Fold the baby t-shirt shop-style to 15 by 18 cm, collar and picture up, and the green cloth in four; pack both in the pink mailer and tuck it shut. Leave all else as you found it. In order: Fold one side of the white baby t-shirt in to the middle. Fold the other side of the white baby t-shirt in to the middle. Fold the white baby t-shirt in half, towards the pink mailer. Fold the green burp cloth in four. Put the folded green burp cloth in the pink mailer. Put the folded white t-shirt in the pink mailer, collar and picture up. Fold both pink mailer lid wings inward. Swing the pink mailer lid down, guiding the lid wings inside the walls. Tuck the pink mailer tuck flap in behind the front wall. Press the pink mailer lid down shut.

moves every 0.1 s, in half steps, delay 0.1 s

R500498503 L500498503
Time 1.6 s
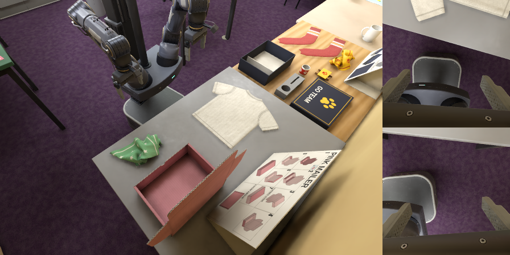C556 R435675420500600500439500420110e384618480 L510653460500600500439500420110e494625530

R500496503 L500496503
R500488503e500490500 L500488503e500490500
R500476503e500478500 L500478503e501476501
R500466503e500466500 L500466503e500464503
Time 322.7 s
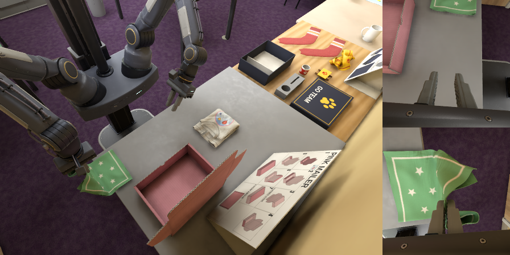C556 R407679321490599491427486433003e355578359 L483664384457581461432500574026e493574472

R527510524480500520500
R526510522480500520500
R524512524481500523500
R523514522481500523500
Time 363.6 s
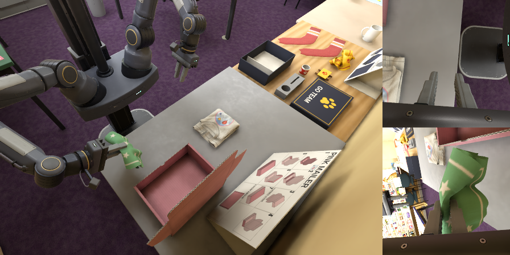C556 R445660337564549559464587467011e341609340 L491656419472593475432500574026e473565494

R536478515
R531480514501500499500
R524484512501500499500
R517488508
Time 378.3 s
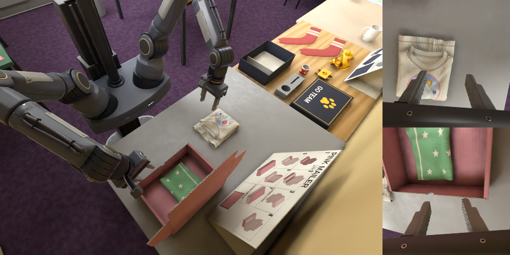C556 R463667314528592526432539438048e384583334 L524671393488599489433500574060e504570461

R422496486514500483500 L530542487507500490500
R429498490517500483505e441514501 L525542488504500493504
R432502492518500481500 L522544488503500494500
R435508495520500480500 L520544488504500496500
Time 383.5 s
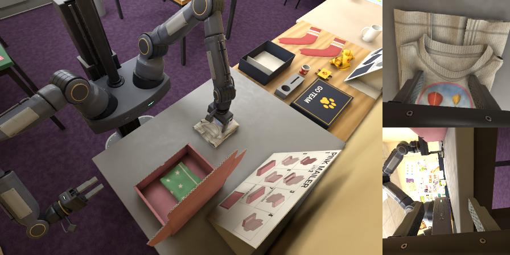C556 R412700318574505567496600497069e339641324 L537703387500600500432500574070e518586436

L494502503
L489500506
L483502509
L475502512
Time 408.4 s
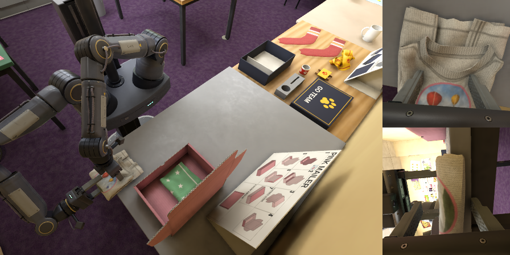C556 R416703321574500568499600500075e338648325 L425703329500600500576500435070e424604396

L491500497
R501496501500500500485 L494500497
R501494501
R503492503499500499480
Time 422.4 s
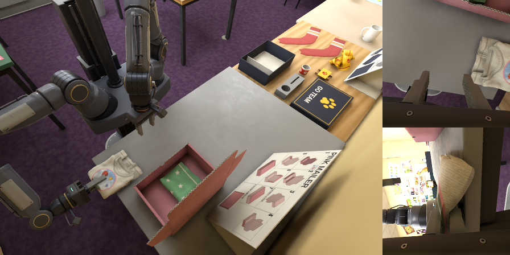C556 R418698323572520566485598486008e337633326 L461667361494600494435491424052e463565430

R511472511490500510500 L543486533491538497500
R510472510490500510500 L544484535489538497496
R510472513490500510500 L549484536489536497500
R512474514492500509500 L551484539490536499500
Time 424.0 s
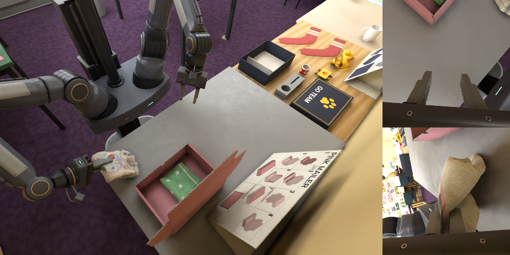C556 R428678332565548559465588467008e343600335 L502656388484596477404489525045e486562466

R513480513 L536492524490538499500
R511482511499500501500e502490507 L531494519490536499500
R507486507 L526494517491538497500
R503490506499500501500 L520494514490538496500
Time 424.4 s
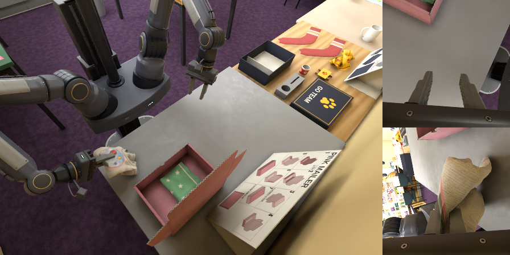C556 R431674334564549559464587467008e344596337 L510654393478594475414493550042e488563468

R501494504499500501500 L514496511489538497500
L510498507490536499500
L504500504493522499500
L500500503499508499500
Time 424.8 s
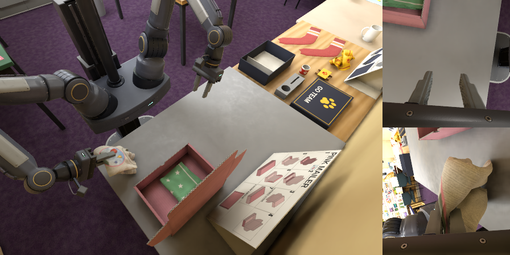C556 R431673335564550558463587466008e344595338 L513654395473593474430499571042e489563467

hold
L499498501500500500500
hold
hold
hold
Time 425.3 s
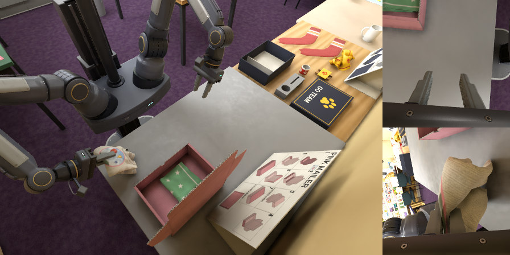C556 R431673335564550558463587466008e344595338 L513654395472593475432500574042e490563467

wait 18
R503492503
R507484504
R513474507
R518464507501500499500
R524456507
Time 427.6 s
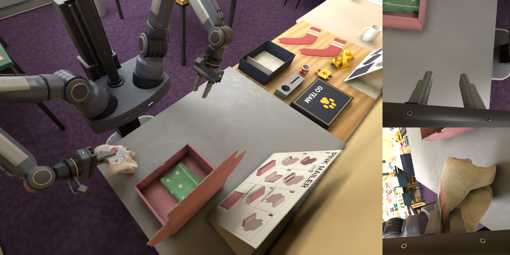C556 R433670335564550558463587466008e345594339 L513654395472593475432500574042e490563467

R531450508501500499500
R535448509
R538446509501500499500
R540448508
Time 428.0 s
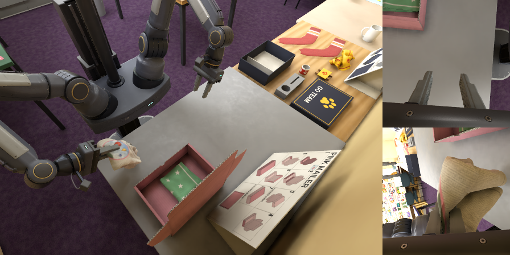C556 R439661336564549559464587467008e348589341 L513654395472593475432500574042e490563467

R541454507
R542464505500500497500
R542474505
R544482504501500499500
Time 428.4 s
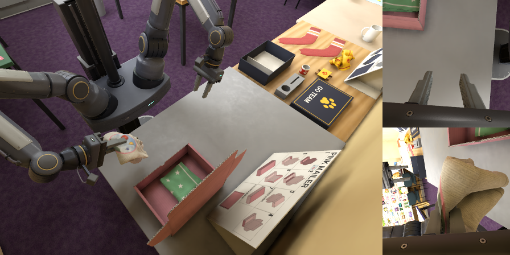C556 R447651337565548559465588468008e352586341 L513654395472593475432500574042e490563467

R547488501
R551492499
R557494496
R561494495
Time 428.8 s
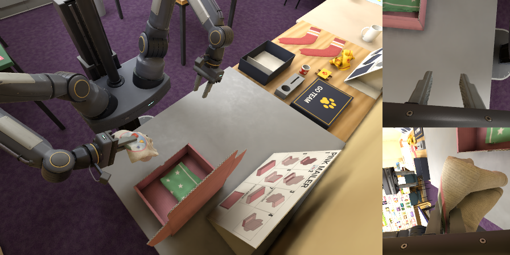C556 R457649337565547560465588468008e357588337 L513654395472593475432500574042e490563467

R564494492
R565494491
R566494489
R566496486
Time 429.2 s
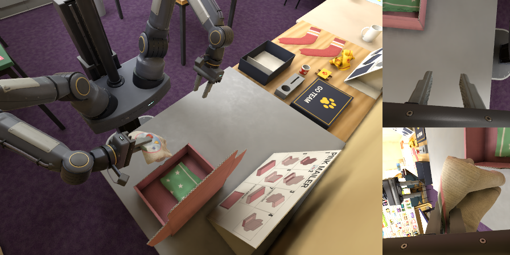C556 R470648336565547560465588468008e365592330 L513654395472593475432500574042e490563467

R563496486
R561496486
R559498488
R559500485
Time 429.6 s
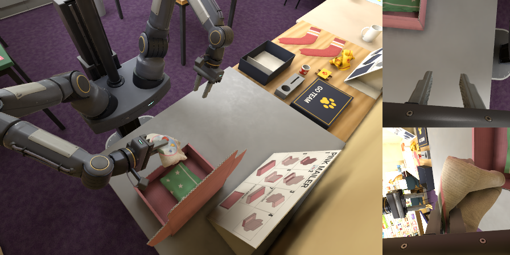C556 R484647333565547560465588468008e376596324 L513654395472593475432500574042e490563467

R558504484e549530478
R558510481
R558514478
R555518478
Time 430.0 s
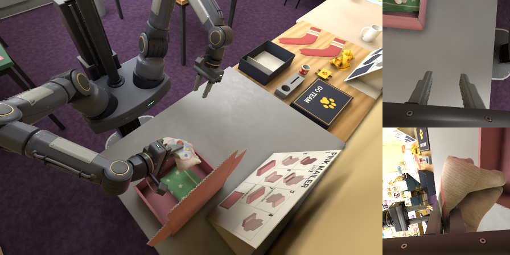C556 R496649329565547560465588468008e387602320 L513654395472593475432500574042e490563467

R551520482
R539522488
R527522495
R514526500
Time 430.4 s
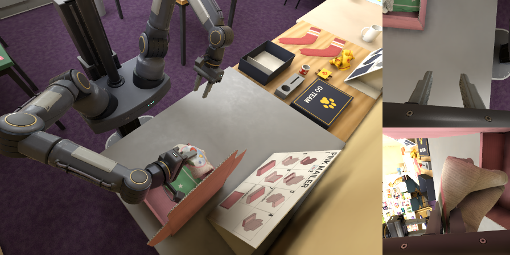C556 R507653325565547560465588468008e397608318 L513654395472593475432500574042e490563467

R506530503
R501534504
R501538504
R501538504
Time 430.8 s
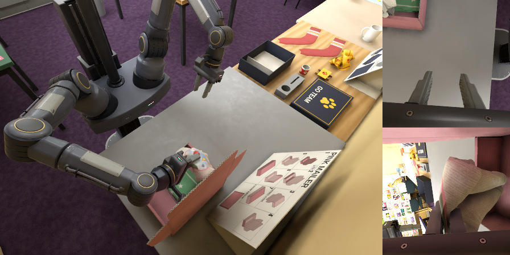C556 R509659325565547560465588468008e400611316 L513654395472593475432500574042e490563467

R503536506
R507530510
R513526513
R519524518
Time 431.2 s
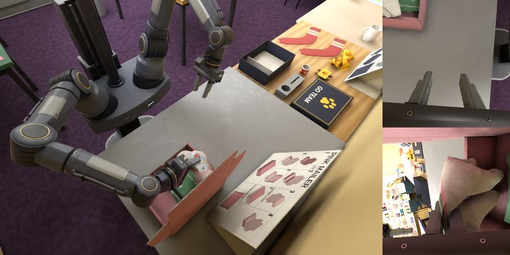C556 R510667326565547560465588468008e401615315 L513654395472593475432500574042e490563467

R522522521
R519520521
R512518514
R501516504499500501500
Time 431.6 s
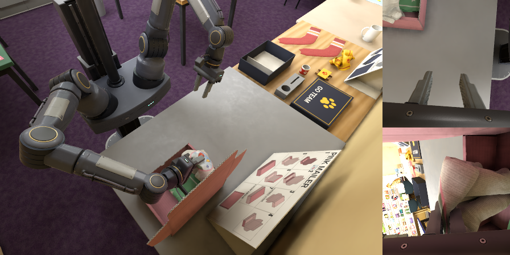C556 R515672330565547560465588468008e405618315 L513654395472593475432500574042e490563467

R491514494497500503500
R481514485
R473514479497500503500
R471514478497500503500
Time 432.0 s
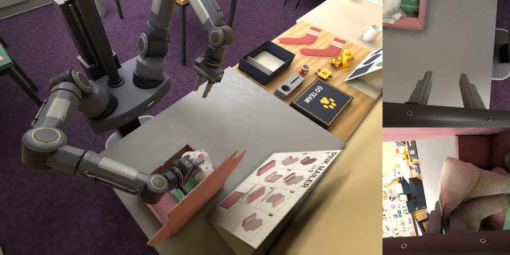C556 R514675329564548559464588467008e405619315 L513654395472593475432500574042e490563467

R470514476497500503500
R473516476496500504500
R474518478493500507500
R474520481493500507500
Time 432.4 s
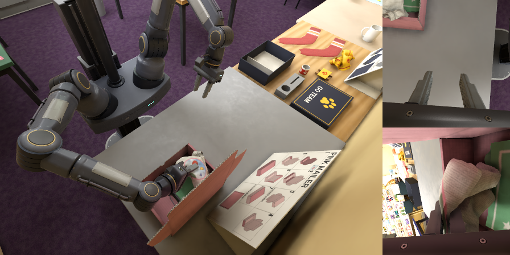C556 R508679324563551558462586466008e402620314 L513654395472593475432500574042e490563467

R474520481493500507500
R474522481493500507500
R476522479492500509500
R477522481490500510500
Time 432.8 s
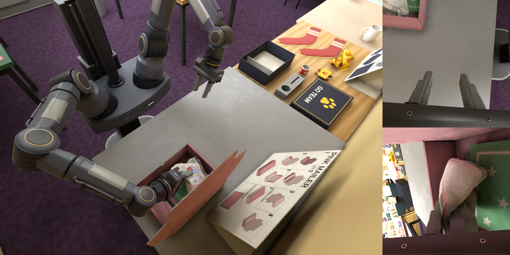C556 R503683319561557556458582462008e400619314 L513654395472593475432500574042e490563467

R476524482489500511500
R477522483489500511500
R479522485489500511500
R481522485487500513500
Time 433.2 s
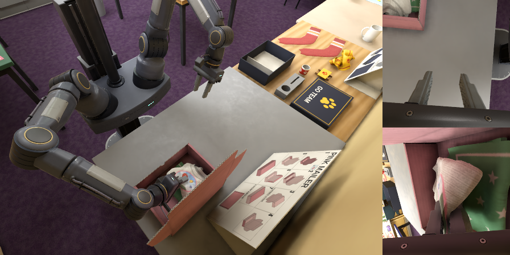C556 R498688315556565551452576456008e400617315 L513654395472593475432500574042e490563467

R483522486489500514500
R484518487489500511500
R484516487490500510500
R483514489490500510500
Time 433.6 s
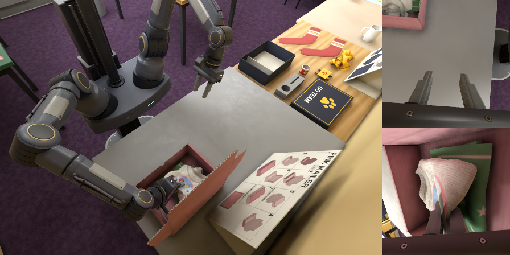C556 R495693312550573546446568451008e402615316 L513654395472593475432500574042e490563467

R484512487490500510500
R487512490490500510500
R489512492490500510500
R493508496490500510500
